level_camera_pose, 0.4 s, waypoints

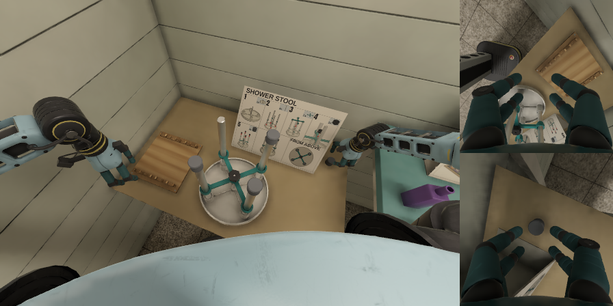R 481 667 367, 9 98 19, 4 19 -98, 40, tips 19 -28 131, 19 28 131, -19 28 131, -19 -28 131. L -305 464 208, 0 100 0, -38 1 92, 44, tips 19 30 131, 19 -30 131, -19 -30 131, -19 30 131. Base. Camera 745, 0 87 50, 100 0 0
R620667342509598519504519402040t500500500i500500500m500500500r500500500 L424616302500600500462501592044t500500500i500500500m500500500r500500500 B500500500

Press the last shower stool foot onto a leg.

R621682345 Lt500501500
